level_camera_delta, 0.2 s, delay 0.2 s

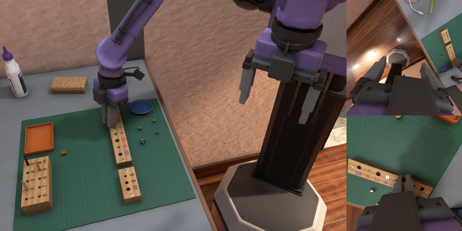R -175 641 693, -12 99 -13, -73 0 68, 11. L 179 357 432, 0 100 0, -88 0 48, 94. Camera 675, 1 67 75, 100 -1 0

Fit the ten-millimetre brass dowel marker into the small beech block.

R500496500500500500497 L500500500
